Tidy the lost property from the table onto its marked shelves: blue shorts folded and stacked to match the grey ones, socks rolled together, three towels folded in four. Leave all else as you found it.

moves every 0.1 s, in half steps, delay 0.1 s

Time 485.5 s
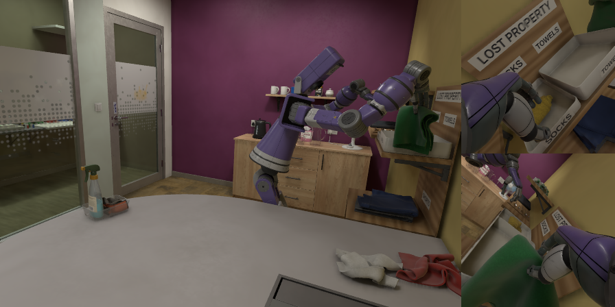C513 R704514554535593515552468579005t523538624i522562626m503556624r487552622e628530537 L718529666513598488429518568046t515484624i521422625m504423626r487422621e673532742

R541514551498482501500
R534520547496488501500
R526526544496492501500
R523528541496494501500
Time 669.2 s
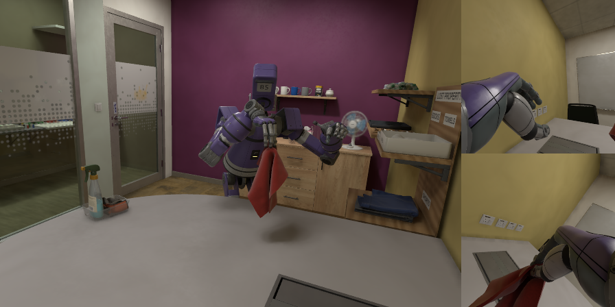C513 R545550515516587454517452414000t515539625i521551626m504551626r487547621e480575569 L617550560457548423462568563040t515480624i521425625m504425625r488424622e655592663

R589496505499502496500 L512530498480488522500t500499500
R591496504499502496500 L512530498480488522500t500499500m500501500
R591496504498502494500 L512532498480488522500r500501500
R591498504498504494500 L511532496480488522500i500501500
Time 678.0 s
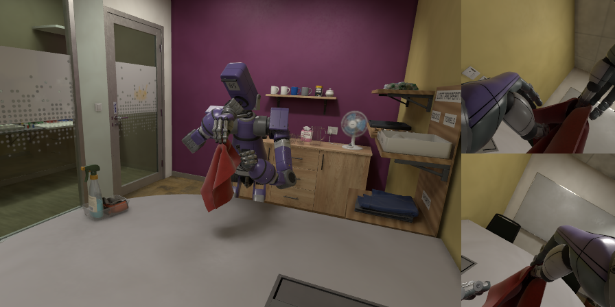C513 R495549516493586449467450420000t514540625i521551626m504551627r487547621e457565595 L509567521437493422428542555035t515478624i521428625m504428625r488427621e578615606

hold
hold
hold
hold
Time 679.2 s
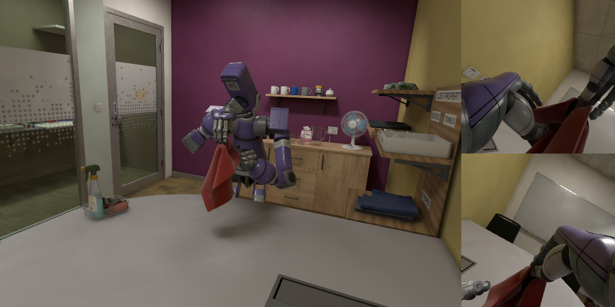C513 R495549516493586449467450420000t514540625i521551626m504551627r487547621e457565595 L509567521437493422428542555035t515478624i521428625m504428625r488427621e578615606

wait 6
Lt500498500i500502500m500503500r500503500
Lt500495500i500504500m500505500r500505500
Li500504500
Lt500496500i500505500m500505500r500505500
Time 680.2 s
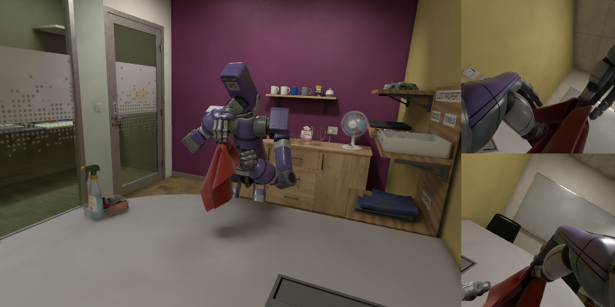C513 R495549516493586449467450420000t514540625i521551626m504551627r487547621e457565595 L509567521437493422428542555031t515477624i521430625m504431625r488430621e578615606

Lt500496500i500505500m500505500r500505500
Li500505500m500505500r500505500
Lt500496500i500505500m500505500r500505500
Lt500496500i500505500m500505500r500505500
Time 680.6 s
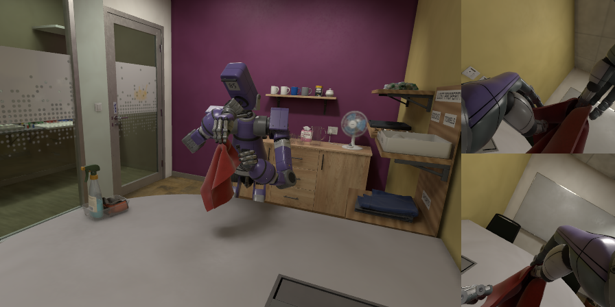C513 R495549516493586449467450420000t514540625i521551626m504551627r487547621e457565595 L509567521437493422428542555020t515471624i521436625m504437625r488436622e578615606

Lt500496500i500505500m500505500r500505500
Lt500496500i500505500m500505500r500505500
Lt500496500i500505500m500505500r500505500
Lt500496500i500505500m500505500r500505500
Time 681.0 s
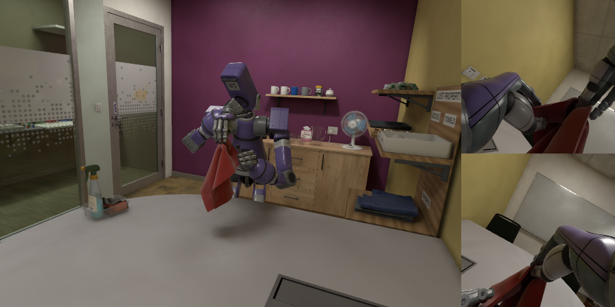C513 R495549516493586449467450420000t514540625i521551626m504551627r487547621e457565595 L509567521437493422428542555009t515467624i521442625m504443625r488442622e578615606

Lt500496500i500505500m500505500r500505500
Lt500496500i500506500m500505500r500505500
Lt500495500i500506499m500506500r500505500
Lt500493499i500506498r500505500
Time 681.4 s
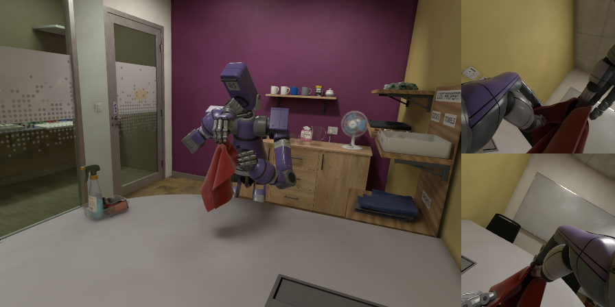C513 R495549516493586449467450420000t514540625i521551626m504551627r487547621e457565595 L509567521437493422428542555001t515464625i521447626m504449626r488449622e578615606

Lt500490497i499506498m500504498
Lt502474490i498516494m501509495
Lt505461480i497524489m501513492
Lt506457476i497527486m501514491
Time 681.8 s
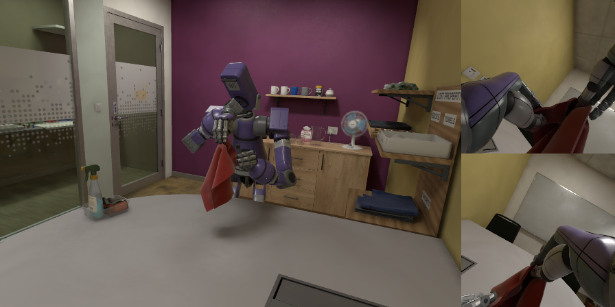C513 R495549516493586449467450420000t514540625i521551626m504551627r487547621e457565595 L509567521437493422428542555000t515464625i521448626m504450627r488453622e578615606

hold
Li497524487
Lm501514492
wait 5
R500498500502498499500 L503496497503504497500
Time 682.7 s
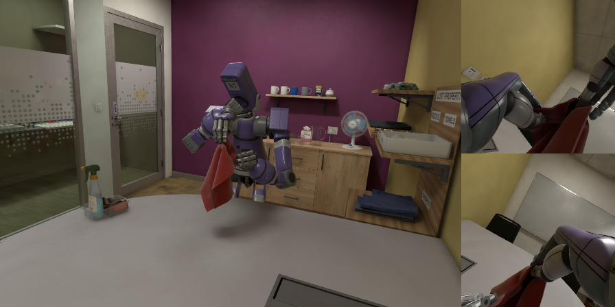C513 R495549516493586449467450420000t514540625i521551626m504551627r487547621e457565595 L509567521438493422428542555000t515462625i521449626m504450626r488453622e578615606

R498498501 L505492496504508492500
R497498499502496499500 L507488495504510488500
R497498499501496497500 L509488495507512485500
R497496499503496497500 L509486495507514485500
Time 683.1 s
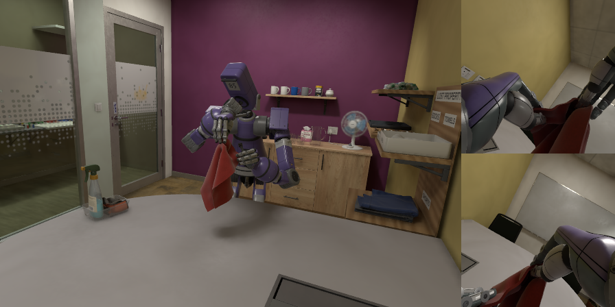C513 R495548516495586450468451419000t514540625i521551626m504551627r487547621e456565595 L510565520433500426434545560000t515462625i521449626m504450626r488453622e582613604

R498496501503494497500 L509486495509516482500
R496494501504494499500 L510484492509516482500
R496496499504494499500e486488503 L509482490510518481500
R496494499503494497500e484488503 L509480490510518481500
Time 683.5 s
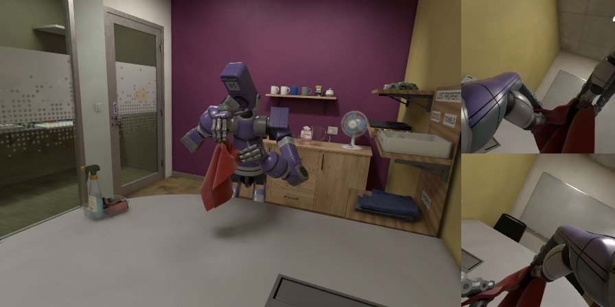C513 R494548516499588452471453416000t514540625i521551626m504551627r487547621e455565595 L512563518426513434447549570000t515462625i521449626m504450626r488453622e591606599

R497496499503492497500 L509478490510518480500
R497496499503492497500 L509478490509520478500
R496496499503494497500 L509476490511520477500
R496494499505494496500 L509474488511520477500
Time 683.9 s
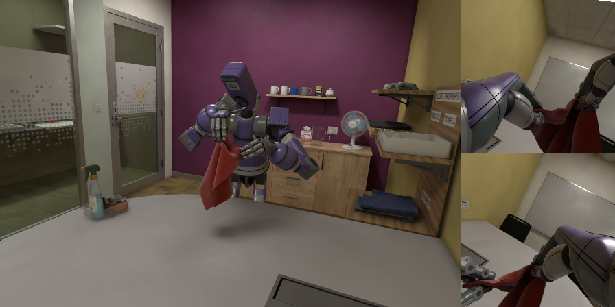C513 R494547516503589454474456414000t514540625i521551626m504551626r487547621e453563596 L513559517421529446465550579000t515462625i521449626m504450626r488453622e602594592

R496496499505492496500 L507474489512520479500
R497494499504492499500 L506474487512520479500
R496494501504492499500 L504474488511520477500
R498494501503492497500 L503474490511520477500
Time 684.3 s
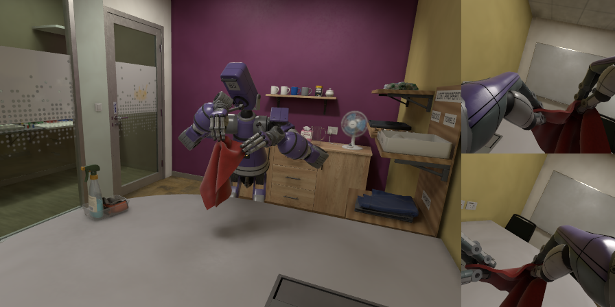C513 R493546516507590457478459411000t514540625i521551626m504551626r487547621e452562596 L514554515420546461485548587000t515462625i521449626m504450626r488453622e610578587

R496496499503494497500 L503474490512518479500
R496496499505494496500 L500476489510518481500
R497496499503494497500 L499476490510518481500e497434486
R497496499504494499500 L497480492510516481500
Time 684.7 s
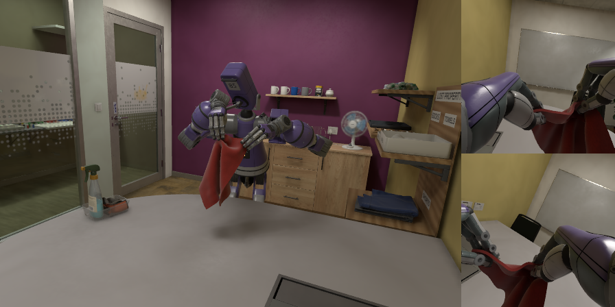C513 R492545516512591460482462409000t514540625i521551626m504551626r487547621e451562596 L515549513424560475504542591000t515462625i521449626m504450626r488453622e612563584

R496496499504494499500 L499480492509516482500
R498496501503494497500 L497482492507516485500
R497498499 L498484494507514485500
R497498499502496499500 L496486495506510487500
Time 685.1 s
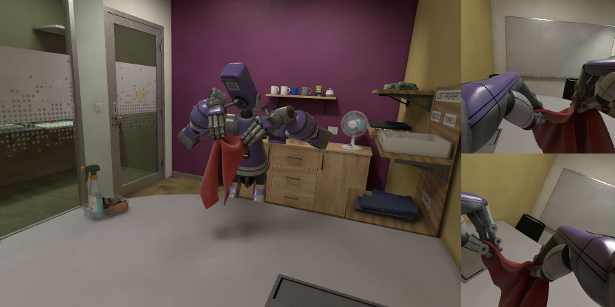C513 R492544516515592462485464408000t514540625i521551626m504551626r487547621e451561596 L515546512430570488519535592000t515462625i521449626m504450627r488453622e609553581

R498496501502496499500 L496488495505508490500
L497494499502506493500
L500498500501502497500
hold
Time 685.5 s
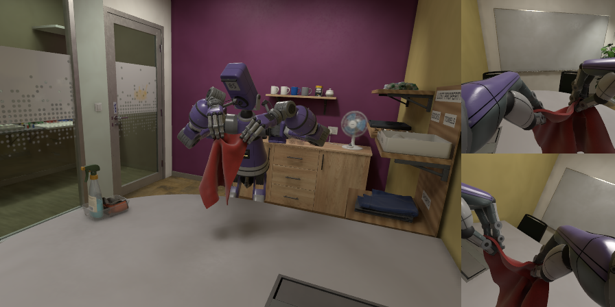C513 R492544516516592464487465407000t514540625i521551626m504551626r487547621e451560596 L514544511434575494527531591000t515462625i521449626m504450627r488453622e606549579

hold
hold
hold
hold
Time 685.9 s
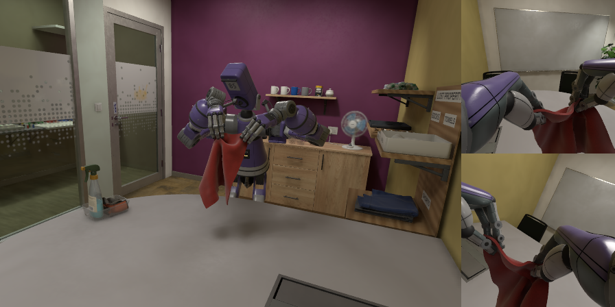C513 R492544516516592463487465407000t514540625i521551626m504551626r487547621e451560596 L514544511434575494526531591000t515462625i521449626m504450627r488453622e606549579

hold
hold
hold
hold
